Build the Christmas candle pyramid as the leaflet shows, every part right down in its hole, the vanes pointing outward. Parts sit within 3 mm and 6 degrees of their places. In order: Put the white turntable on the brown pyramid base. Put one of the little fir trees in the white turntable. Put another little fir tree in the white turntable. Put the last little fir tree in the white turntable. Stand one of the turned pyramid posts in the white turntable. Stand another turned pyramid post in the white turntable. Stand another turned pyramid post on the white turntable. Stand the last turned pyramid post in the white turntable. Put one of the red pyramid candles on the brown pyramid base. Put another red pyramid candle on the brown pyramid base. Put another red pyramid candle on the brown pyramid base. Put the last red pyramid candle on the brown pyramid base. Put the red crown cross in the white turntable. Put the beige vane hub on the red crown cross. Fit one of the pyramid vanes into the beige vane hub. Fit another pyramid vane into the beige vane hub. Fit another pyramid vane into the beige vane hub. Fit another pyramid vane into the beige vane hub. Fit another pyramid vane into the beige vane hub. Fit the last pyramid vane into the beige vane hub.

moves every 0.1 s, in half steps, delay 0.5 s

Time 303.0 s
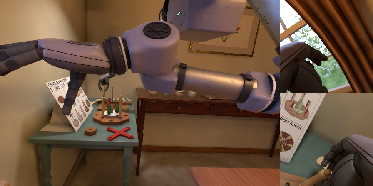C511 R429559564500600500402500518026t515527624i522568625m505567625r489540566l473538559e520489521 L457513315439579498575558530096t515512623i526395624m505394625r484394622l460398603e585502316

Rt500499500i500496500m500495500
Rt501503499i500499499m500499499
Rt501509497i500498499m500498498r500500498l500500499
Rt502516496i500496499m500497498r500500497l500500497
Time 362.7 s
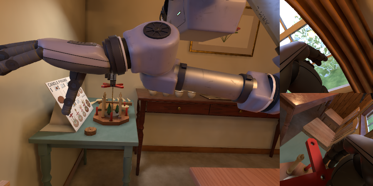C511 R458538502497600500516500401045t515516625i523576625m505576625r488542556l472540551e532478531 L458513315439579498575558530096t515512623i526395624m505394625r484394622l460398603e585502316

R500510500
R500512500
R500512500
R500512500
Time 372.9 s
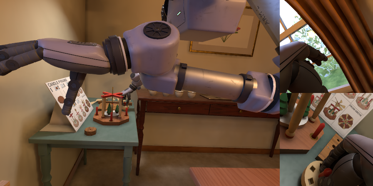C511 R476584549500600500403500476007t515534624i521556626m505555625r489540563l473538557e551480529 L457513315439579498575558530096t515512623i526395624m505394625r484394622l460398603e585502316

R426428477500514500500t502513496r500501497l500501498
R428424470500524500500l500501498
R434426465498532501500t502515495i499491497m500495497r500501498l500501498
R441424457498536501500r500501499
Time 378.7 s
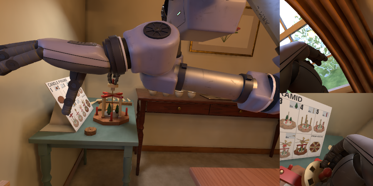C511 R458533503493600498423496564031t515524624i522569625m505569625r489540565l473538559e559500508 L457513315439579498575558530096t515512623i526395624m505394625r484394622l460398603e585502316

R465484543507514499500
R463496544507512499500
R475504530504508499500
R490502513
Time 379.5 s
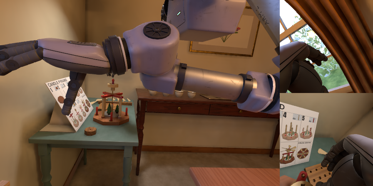C511 R451523513494600503430493571030t515524624i522569625m505569625r489540566l473538559e548494518 L457513315439579498575558530096t515512623i526395624m505394625r484394622l460398603e585502316

B495489510
B491479518
B487468526
B484459534
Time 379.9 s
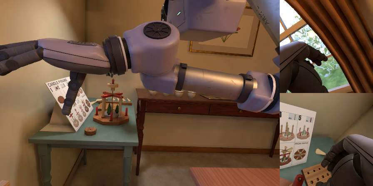C511 R450523514494600503431493572030t515524624i522569625m505569625r489540566l473538559e548495518 L457513315439579498575558530096t515512623i526395624m505394625r484394622l460398603e585502316

B481452540
B479446545
B477440550
B476437553
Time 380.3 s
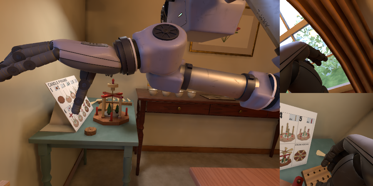C511 R448523516494600503427493568030t515524624i522569625m505569625r489540566l473538559e545495525 L465513318439579495574558533096t515512623i526395624m505394625r484394622l460398603e592502325

B476436554
B476436554
B476437553
B477441550
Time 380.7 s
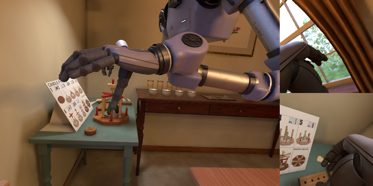C511 R441523526493600503419493558030t515524624i522569625m505569625r489540566l473538559e536495547 L484513331441579488569558543096t515512623i526395624m505394625r484394622l460398603e609502354

B478445547
B481450542
B483457536
B486466528
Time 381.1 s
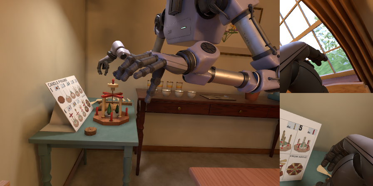C511 R431523535493600502411493545030t515524624i522569625m505569625r489540566l473538559e522495571 L504513349443579479561558553096t515512623i526395624m505394625r484394622l460398603e624502392

B490475521
B494485513
hold
hold
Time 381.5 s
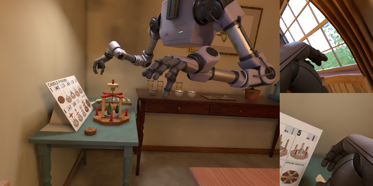C511 R422523541493600501406493533030t515524624i522569625m505569625r489540566l473538559e508495588 L518514366446579472554558561096t515512623i526395624m505394625r484394622l460398603e632502424

hold
hold
hold
hold
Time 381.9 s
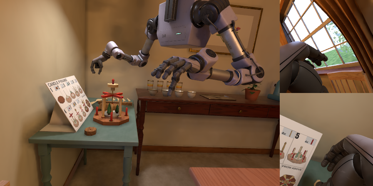C511 R419523543493600500405493529030t515524624i522569625m505569625r489540566l473538559e502495593 L522513372448579469551558563096t515512623i526395624m505394625r484394622l460398603e633502435

R495520514503504500500t500498500i500503500m500503500
R488544530504510502500t500495500i500505500m500505500
R483566544506514501500
R478578553507516502500
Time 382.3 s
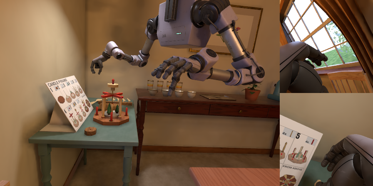C511 R419523542493600500405493529030t515524624i522569625m505569625r489540566l473538559e503495593 L522513372448579469552558563096t515512623i526395624m505394625r484394622l460398603e633502434

R476586557507518502500
R476590560510518503500
R474588558510518503500
R476590560510520503500
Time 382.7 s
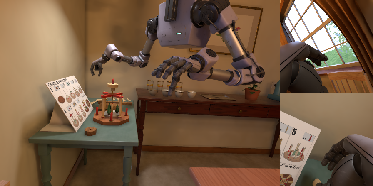C511 R417531548493600503407492535038t515520624i523574625m505573625r489540566l473538559e505497592 L522513372448579469552558563096t515512623i526395624m505394625r484394622l460398603e633502434

R476588560507520502500
R474590561508520501500
R473590559510520503500
R473588557510518503500
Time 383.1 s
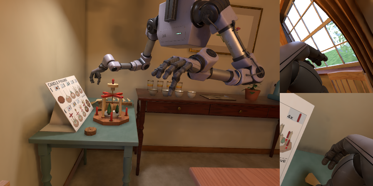C511 R412550560493599510412489546040t515519624i523574625m505574625r489540566l473538559e508502586 L522513372448579469552558563096t515512623i526395624m505394625r484394622l460398603e633502435

R476582554508518501500
R480570546507516499500
R486556531506510501500
R492542516504506502500
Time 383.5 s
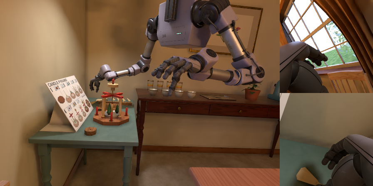C511 R406568573494598517419485557040t515519624i523574625m505574625r489540566l473538559e506507577 L522513372448579469552558563096t515512623i526395624m505394625r484394622l460398603e633502435

R496524508
hold
hold
hold
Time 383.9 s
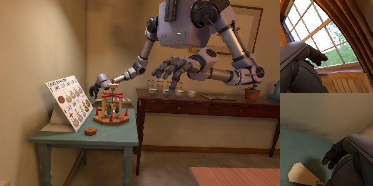C511 R402584583497597522426483565040t515519624i523574625m505574625r489540566l473538559e498510567 L522513372448579469552559563096t515512623i526395624m505394625r484394622l460398603e633502435

R501516504
R499530508499502498500
R499534508
R498528504
R501518502
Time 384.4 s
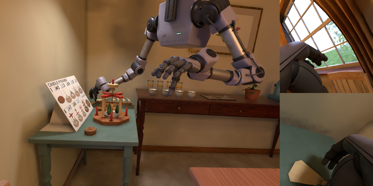C511 R402587584496597523427482565040t515519624i523574625m505574625r489540566l473538559e496510565 L522513372448579469552558563096t515512623i526395624m505394625r484394622l460398603e633502434

R500506500
hold
hold
Rt500504500i500497500m500497500
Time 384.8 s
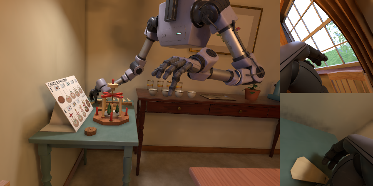C511 R402592586497597523427483566040t515519624i523574625m505574625r489540566l473538559e493511561 L522513372448579469552558563096t515512623i526395624m505394625r484394622l460398603e633502435

Rt500505500i500495500m500495500
Rt500505500
Rt500504500i500495500m500495500
Rt500504500i500495500m500495500
Rt500504500i500495500m500495500
Rt500504500i500495500m500495500
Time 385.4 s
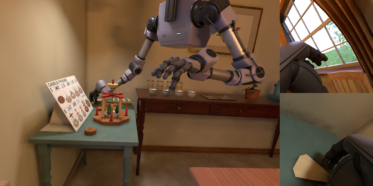C511 R402594586497597522427483566037t515521624i523573625m505572625r489540566l473538559e492511560 L522513372448579469552558563096t515512623i526395624m505394625r484394622l460398603e633502434

Rt500499500i500499500m500495500
Rt500501500i500499500m500499500
Rt501506499i500497499m500499499r500500499
Rt501512498i500495499m500498499r500500497l500500498
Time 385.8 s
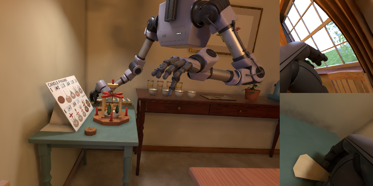C511 R402594586497597523427483566025t515526624i522566625m505566625r489540566l473538559e492511560 L522513372448579469552558563096t515512623i526395624m505394625r484394622l460398603e633502434

Rt501512497m500497498
R498498494500494500500i499493498m500495498r500500497l500500497
R491496482500484500500r500500497
R487496470500476500500i499492498r500500497l500500498
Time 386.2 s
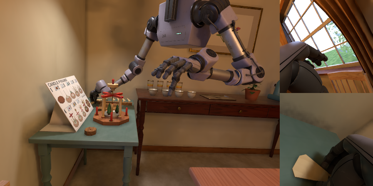C511 R402594586497597523427483566023t514526625i522565626m505563625r489540566l473538559e492511560 L522513372448579469552558563096t515512623i526395624m505394625r484394622l460398603e633502434

R482498461500470500500m500498500r500500497l500500498
R482502461500468500500r500501497l500500498
R484504467498472501500l500501498
R488504479498482501500r500501498l500501498
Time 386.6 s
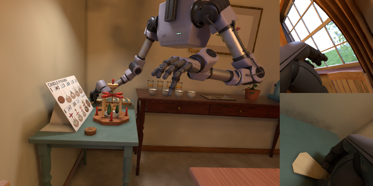C511 R401594585497597523425483564015t515532623i522563625m505561624r489540562l473538557e493511561 L522513372448579469552558563096t515512623i526395624m505394625r484394622l460398603e633502434

hold
Rt502508498r500501499l500501498
hold
R502502499500500500500
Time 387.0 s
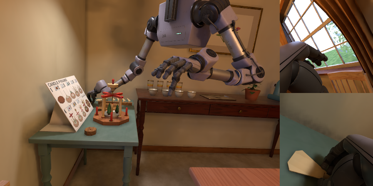C511 R398594577492597522413483547014t514532623i522562625m505559624r488541558l473538554e494511560 L522513372448579469552558563096t515512623i526395624m505394625r484394622l460398603e633502434

Rt501504499i500497499m500499500
Rt499500500i500499500m500499500l500500501
R500502500t500499500i500501500m500501500
hold
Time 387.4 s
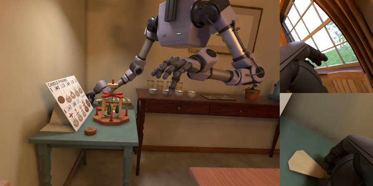C511 R397594575491597521411482542014t515531623i522562625m505559624r488542557l472539552e494511560 L522513372448579469552558563096t515512623i526395624m505394625r484394622l460398603e633502435

Rt500499500i500501500m500502500
Rt500499500i500501500
Rt500495500i500505500m500505500r500499501l500499500
Rt501491500i501509500m500510500r500499505l500499503
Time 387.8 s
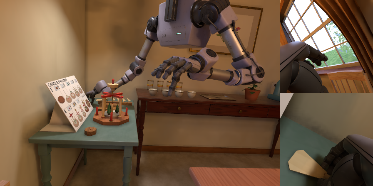C511 R397594575491597521411482542017t514530624i522563626m505560625r488542556l472539552e494511560 L522513372448579469552558563096t515512623i526395624m505394625r484394622l460398603e633502434

Rt501491501i501509500m500511501r500499505l500499505
Rr500499506l500499505
Rr500499505l500499504
Rt500497500m500502500
Rm500501500
hold
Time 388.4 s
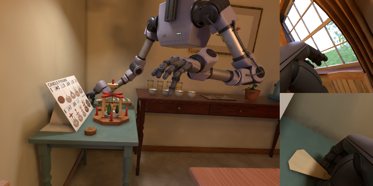C511 R397594575491597521411482542032t515523624i523571625m505569625r489541560l473538554e494511560 L522513372448579469552558563096t515512623i526395624m505394625r484394622l460398603e633502434

R502494499t500497500
R503482498
R502470496t500499500
R500464497t500501500
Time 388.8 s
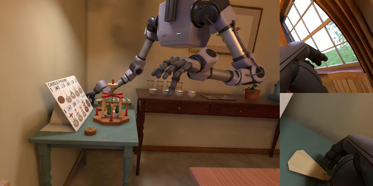C511 R396594575491597521411482542039t515520624i523575625m505574625r489540565l473537559e494511560 L522513372448579469552558563096t515512623i526395624m505394625r484394622l460398603e633502434

R500470497
R502486499
hold
hold
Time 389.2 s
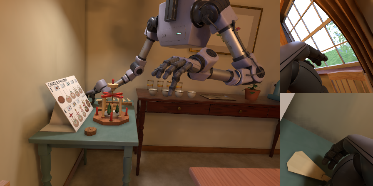C511 R397590575491597521411482542042t515518624i523575625m505574625r489540566l473537559e496511562 L522513372448579469552558563096t515512623i526395624m505394625r484394622l460398603e633502434

hold
R507494505506496508500t500503500i500496500m500496500
R514490512512492519500t500505500i499495500m500495500
R521490517513492523500i499495500m500495500
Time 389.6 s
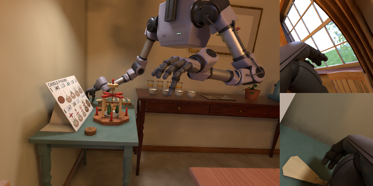C511 R397587574491597521411482542041t515519624i523575625m505574625r489540566l473537559e498511565 L522513372448579469552558563096t515512623i526395624m505394625r484394622l460398603e633502434

R518494514513492523500t500504500i499495500m500495500
R510504510510494520500t500504500i500496500m500496500
R506516508508494514500t500504500
R501514502503496508500t500501500
Rt501505499i500496499m500497499r500501499l500500499
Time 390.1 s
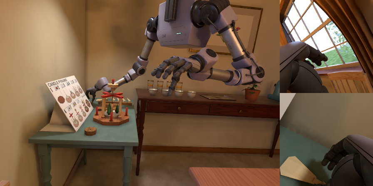C511 R399585576482595526411473537033t515522624i523570625m505570625r489540566l473537559e503511568 L522513372448579469552558563096t515512623i526395624m505394625r484394622l460398603e633502434

Rt500502500i500499500m500499500r500500501l500500501
Rt500503500i500498500m500498500r500500501l500501500
R500502503t500499500i500502500m500501500l500500501
R498514507t500499500
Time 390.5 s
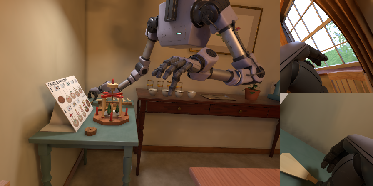C511 R400586578469590532414460531024t515527624i522566625m505566625r489540566l473537559e504511569 L522513372448579469552558563096t515512623i526395624m505394625r484394622l460398603e633502434

R497526510499502498500
R496530508
R495524504
R497514502
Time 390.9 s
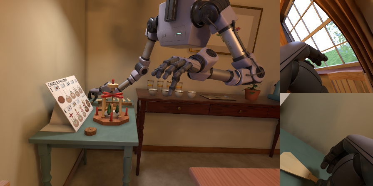C511 R400586578469590531414459531019t515530624i522564625m505564625r489540566l473538559e504511569 L522513372448579469552558563096t515512623i526395624m505394625r484394622l460398603e633502434

hold
hold
hold
Rt500502500i500498500m500497500
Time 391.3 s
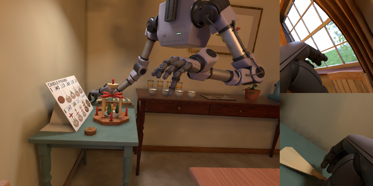C511 R400592580470590531414460532022t515529624i522566625m505565625r489540566l473537560e500511566 L522513372448579469552558563096t515512623i526395624m505394625r484394622l460398603e633502435

Rt500504500i500496500m500496500
Rm500496500
Rt500503500i500496500m500496500
Rt500503500i500496500m500496500
Rt500503500i500496500m500496500
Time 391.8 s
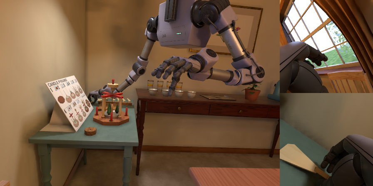C511 R399593580470590531414460532021t515529624i522565625m505564625r489540566l473537560e499511565 L522513372448579469552558563096t515512623i526395624m505394625r484394622l460398603e633502434

Rt500503500i500496500m500495500
Rt500499500i500496500m500501500
Rt500502499i500499499m500499499
Rt501508498i500498499m500497499r500500498l500500498
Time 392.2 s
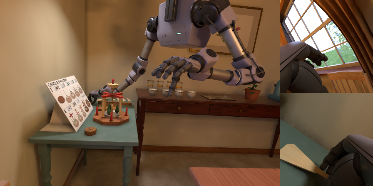C511 R399593580470590531414460532011t515533624i522560625m505559625r489540566l473537560e499511566 L522513372448579469552558563096t515512623i526395624m505394625r484394622l460398603e633502434

Rt501514496i500496498m500494498r500500497
Rt501513496i500495498m500494497r500500497l500500497
R500490500500498500500i499493498m500493497r500500497
R501472502499494498500r500500497l500500498
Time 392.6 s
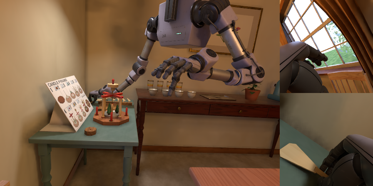C511 R399593580470590531414460532009t515533624i521557625m505557625r489540566l473537560e499511566 L522513372448579469552558563096t515512623i526395624m505394625r484394622l460398603e633502434

R507448502498488497500r500500497l500500498
R517424502495480494500r500500497l500500498
R535414496494472489500
R550408486493466488500r500501497l500501498
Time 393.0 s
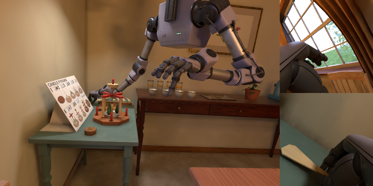C511 R399592580469590531414460531005t515537623i521557625m505556625r489540563l473537557e500511566 L522513372448579469552558563096t515512623i526395624m505394625r484394622l460398603e633502434

R551414468493466488500
R539422449495468487500
R520434428495468487500r500501499l500501498
R502448415496468485500
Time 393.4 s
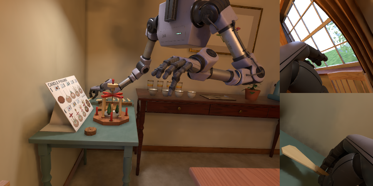C511 R403578580470592524409465521005t515537623i521557625m505556625r489540559l473537554e510506582 L522513372448579469552558563096t515512623i526395624m505394625r484394622l460398603e633502434

R489462415497470487500
R482476428497476490500
R486488450498484494500r500501500l500501499
R494496477
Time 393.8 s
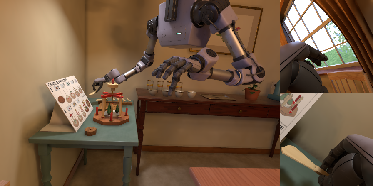C511 R411562569474596513403474499005t515537623i521557625m505556625r488541556l473539552e515492599 L522513372448579469552558563096t515512623i526395624m505394625r484394622l460398603e633502434

R498500494
hold
hold
B496500503
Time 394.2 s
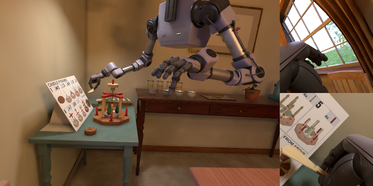C511 R409556554480598507403481483005t515537623i521557625m505556625r488542556l472539551e512495595 L522513372448579469552558563096t515512623i526395624m505394625r484394622l460398603e633502435

B485497510
B470493521
B457490531
B448488538
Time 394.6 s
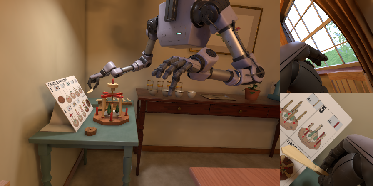C511 R409556553480598507403481482005t515537623i521557625m505556625r488543556l472540550e511496594 L522513372448579469552558563096t515512623i526395624m505394625r484394622l460398603e633502435

B443487541
B445487539
B454489532
B466492525
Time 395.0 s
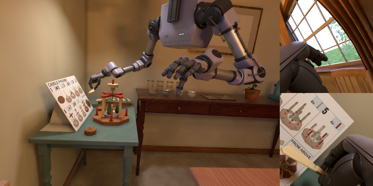C511 R415556552479598506405481476005t515537623i521557625m505556625r488543556l472540550e514496599 L540513379450579466547558566096t515512623i526395624m505394625r484394622l460398603e644502446

Rt500510497m500493496 B483496513
hold
hold
hold
